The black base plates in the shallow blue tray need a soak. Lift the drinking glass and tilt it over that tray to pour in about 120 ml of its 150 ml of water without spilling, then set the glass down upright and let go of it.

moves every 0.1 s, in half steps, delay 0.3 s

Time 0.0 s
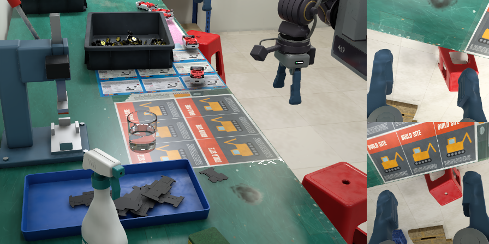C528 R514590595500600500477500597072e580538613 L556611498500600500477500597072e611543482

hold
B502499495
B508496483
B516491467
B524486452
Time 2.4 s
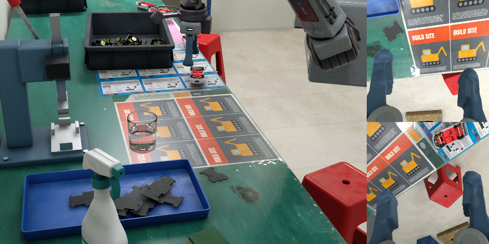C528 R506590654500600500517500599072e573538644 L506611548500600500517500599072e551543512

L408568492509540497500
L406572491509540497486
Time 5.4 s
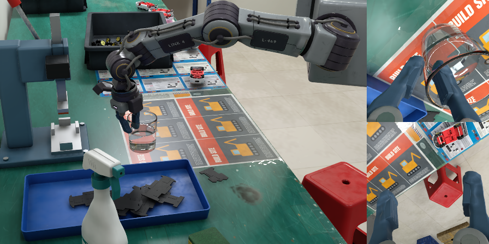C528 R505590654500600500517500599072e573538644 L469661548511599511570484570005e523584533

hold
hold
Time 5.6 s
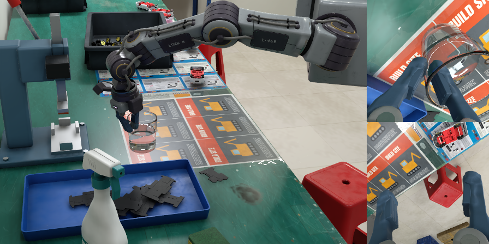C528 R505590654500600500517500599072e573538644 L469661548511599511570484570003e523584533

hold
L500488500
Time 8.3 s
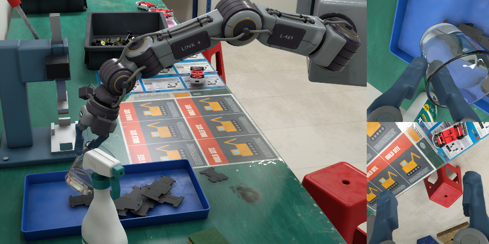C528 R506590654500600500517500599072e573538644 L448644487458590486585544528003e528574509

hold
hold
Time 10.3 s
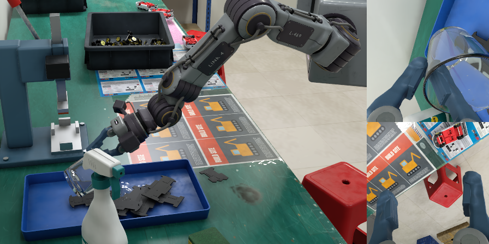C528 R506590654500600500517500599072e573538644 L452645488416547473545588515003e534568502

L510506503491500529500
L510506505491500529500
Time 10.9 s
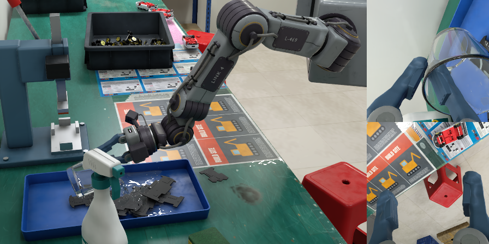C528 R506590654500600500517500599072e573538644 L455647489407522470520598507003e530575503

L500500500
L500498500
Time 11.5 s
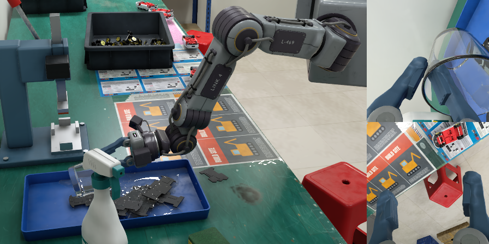C528 R506590654500600500517500599072e573538644 L456648489406513469513599504003e528579505

L481486494511500466500
L479484495513500459500
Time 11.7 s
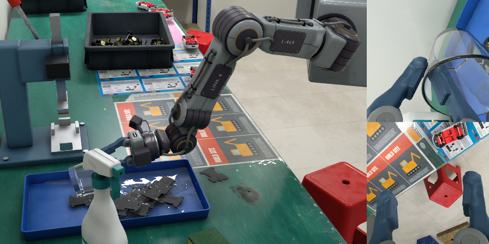C528 R506590654500600500517500599072e573538644 L456648489406514469513599504003e528579505

L479486495515500459500
L481486494514500457500
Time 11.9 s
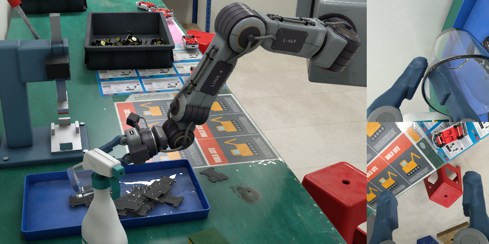C528 R506590654500600500517500599072e573538644 L455648489407519469518598506003e530577504

L483486493514500457500
L485484495512500457500
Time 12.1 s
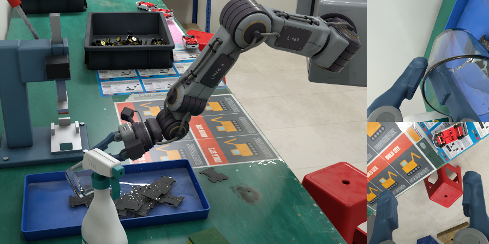C528 R506590654500600500517500599072e573538644 L453646488411534471532594510003e532573502

L486484496513500459500
L488486496512500462500
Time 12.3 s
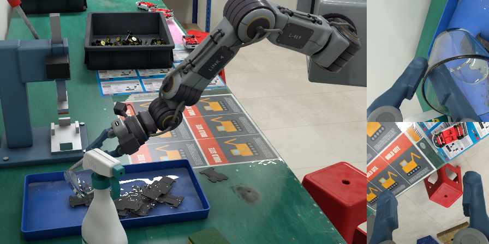C528 R506590654500600500517500599072e573538644 L452646488414543472541590514003e533570501

L490488497509500467500
L493492498508500474500
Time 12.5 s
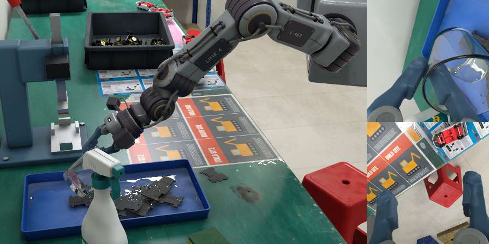C528 R506590654500600500517500599072e573538644 L450644487422558475555582518003e534568502

hold
hold
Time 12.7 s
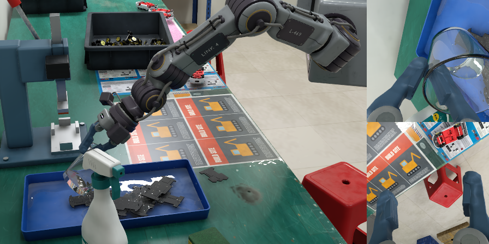C528 R506590654500600500517500599072e573538644 L449643487429567477564574521003e534567503

hold
hold
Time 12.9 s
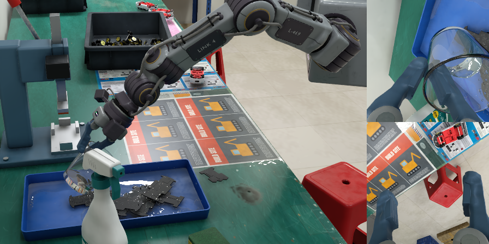C528 R506590654500600500517500599072e573538644 L448643487434571478568570522003e533567504

hold
hold
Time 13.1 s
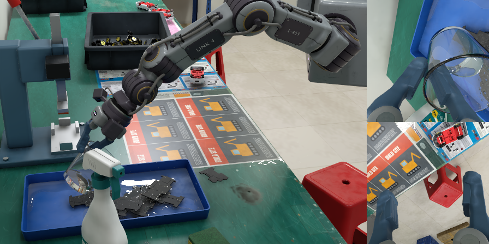C528 R506590654500600500517500599072e573538644 L448643487436574479570568523002e533567505

hold
hold
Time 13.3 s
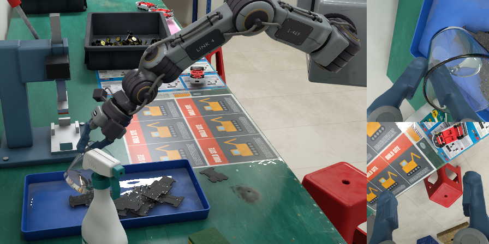C528 R506590654500600500517500599072e573538644 L448643487436574479570568523002e533567505

hold
hold
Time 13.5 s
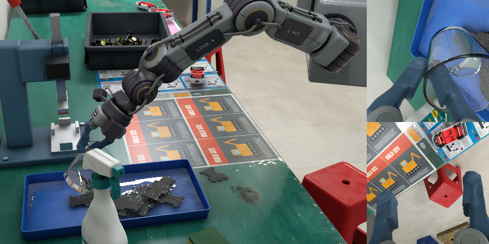C528 R506590654500600500517500599072e573538644 L448643487436574479570568523002e533567505

hold
hold
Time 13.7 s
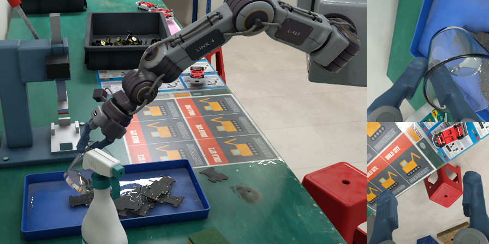C528 R506590654500600500517500599072e573538644 L448643487436574479570568523002e533567505

hold
hold
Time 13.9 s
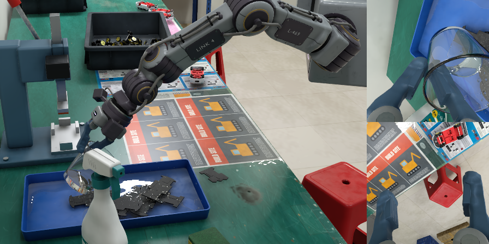C528 R506590654500600500517500599072e573538644 L448643487436574479570568523002e533567505

hold
hold
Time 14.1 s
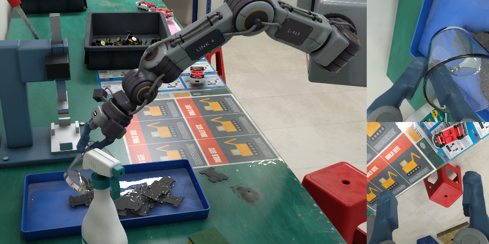C528 R506590654500600500517500599072e573538644 L448643487436574479570568523002e533567505

hold
hold
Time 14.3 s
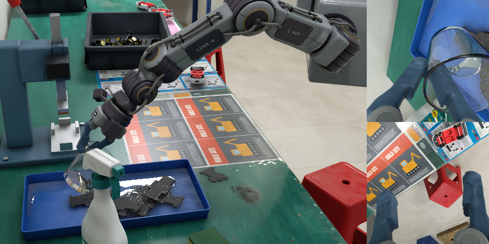C528 R506590654500600500517500599072e573538644 L448643487436574479570568523002e533567505

hold
hold
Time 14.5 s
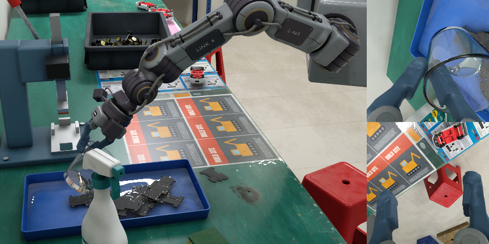C528 R506590654500600500517500599072e573538644 L448643487436573479570568523002e533567505

hold
hold
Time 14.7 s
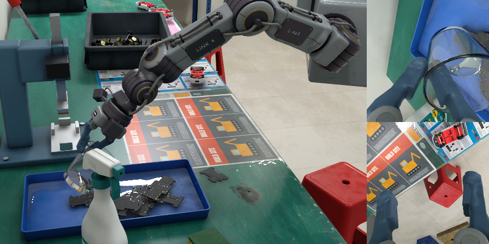C528 R506590654500600500517500599072e573538644 L448643487436573479570568523002e533567505

hold
hold
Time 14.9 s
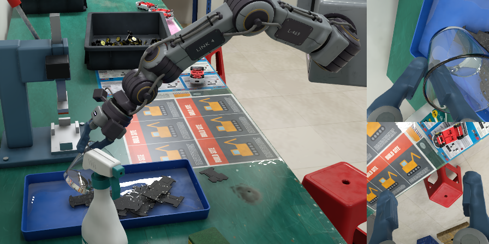C528 R506590654500600500517500599072e573538644 L448643487436573479570568523002e533567505

hold
hold
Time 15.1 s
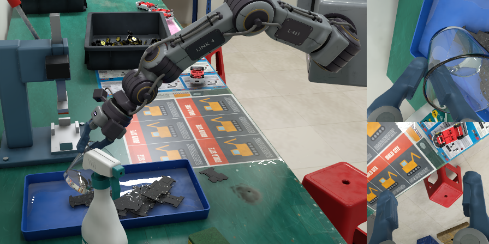C528 R506590654500600500517500599072e573538644 L448643487436573479570568523002e533567505

hold
hold
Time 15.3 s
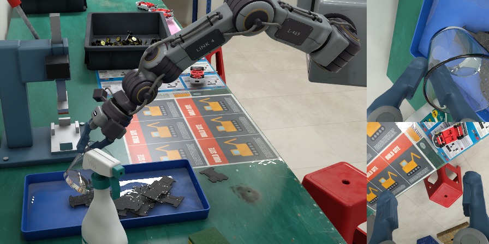C528 R506590654500600500517500599072e573538644 L448643487436573479570568523002e533567505

hold
hold
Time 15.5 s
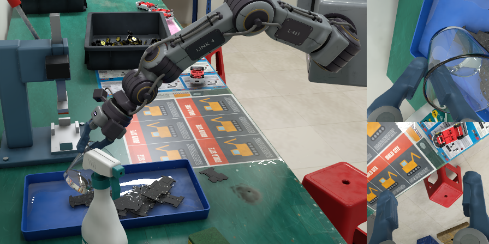C528 R506590654500600500517500599072e573538644 L448643487436573479570568523002e533567505

hold
hold
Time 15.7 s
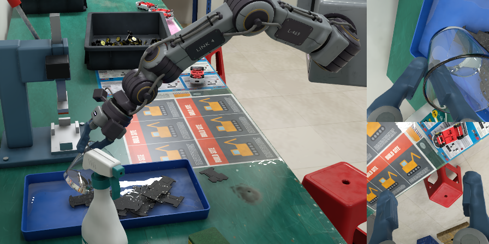C528 R506590654500600500517500599072e573538644 L448643487436573479570568523002e533567505

L507494513503496490500
L514490527508492480500
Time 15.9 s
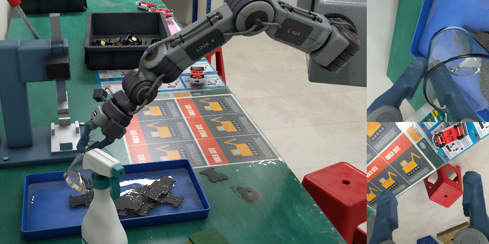C528 R506590654500600500517500599072e573538644 L448643487436573479570568523002e533567505

L520486546510488469500
L526488556514486463500
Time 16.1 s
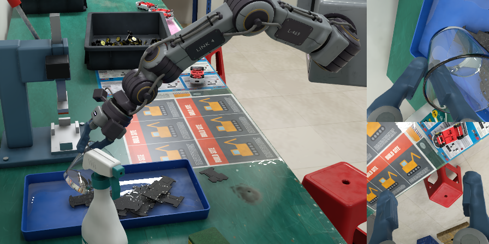C528 R506590654500600500517500599072e573538644 L448643487436574479570568523002e533567505

L533492565515484459500
L536496570517482458500
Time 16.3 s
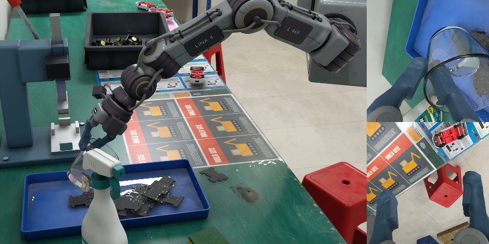C528 R506590654500600500517500599072e573538644 L450642489441578479574562526002e533566506

L538500576519482457500
L540504581521480458500
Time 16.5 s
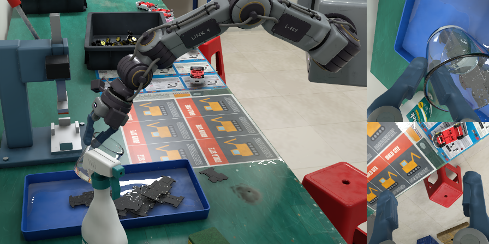C528 R506590654500600500517500599072e573538644 L451641493448583480578555530002e532565509

L540508588521480458500
L540510594522480460500
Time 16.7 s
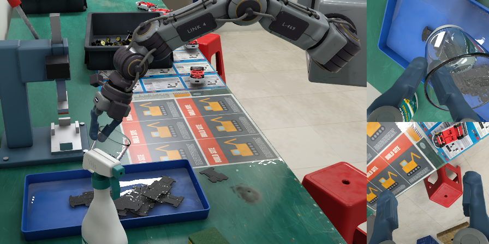C528 R506590654500600500517500599072e573538644 L455641500463591483583541538002e531564513

L538514601523478462500
L537516610525476463500
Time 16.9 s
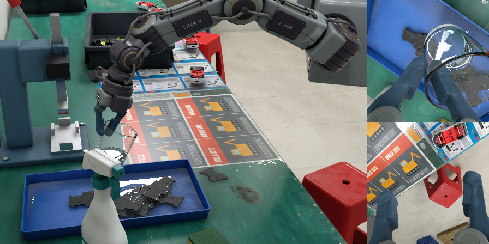C528 R506590654500600500517500599072e573538644 L458641507474596487584529545002e530565517

L535522621526476465500
L533530628523476469500
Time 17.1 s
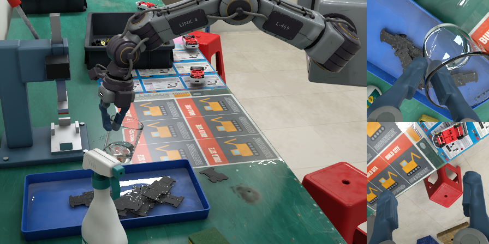C528 R506590654500600500517500599072e573538644 L461642515486599492584516552003e529566520

L528546622518476474500
L523560606515478482500
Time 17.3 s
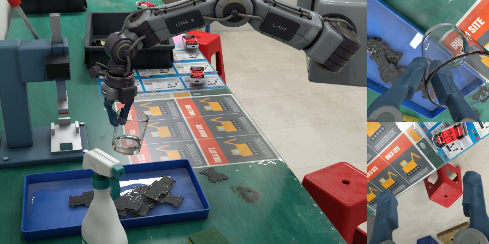C528 R506590654500600500517500599072e573538644 L464644524496600498581504558003e527568524

L515566573
L509560543506492494500
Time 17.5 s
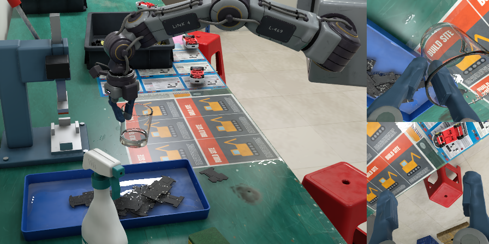C528 R505590654500600500517500599072e573538644 L467647535505600505577493564003e526572527

L504546518
L500532506
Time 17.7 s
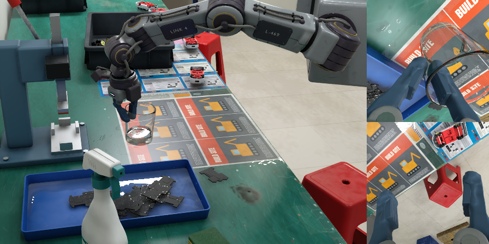C528 R506590654500600500517500599072e573538644 L468652544509599509572487568003e524576531

hold
L500508500
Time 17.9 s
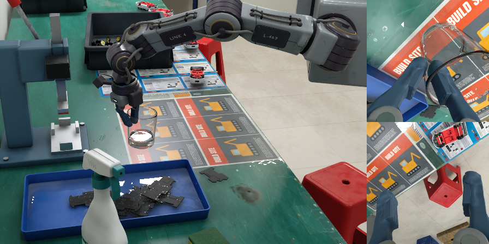C528 R506590654500600500517500599072e573538644 L469657547510599511570485569003e523580532

hold
hold
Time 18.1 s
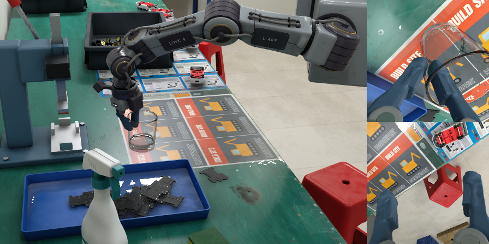C528 R506590654500600500517500599072e573538644 L469660547511599511570485570003e523582533

hold
hold
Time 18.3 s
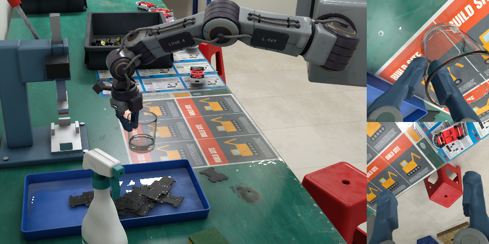C528 R505590654500600500517500599072e573538644 L469660547511599511570485570003e523583533

L501502502500500500523
hold
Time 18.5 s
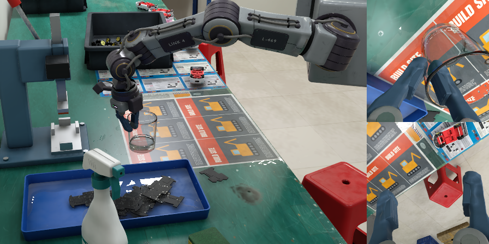C528 R505590654500600500517500599072e573538644 L469660547511599511570485570003e523583533

hold
L500500500
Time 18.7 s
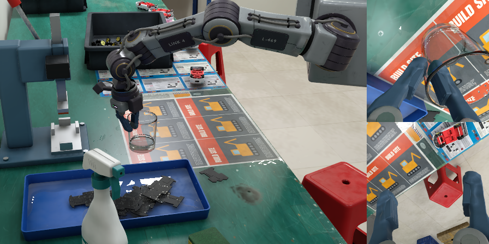C528 R505590654500600500517500599072e573538644 L469660547511599511570485570003e523583533

hold
hold
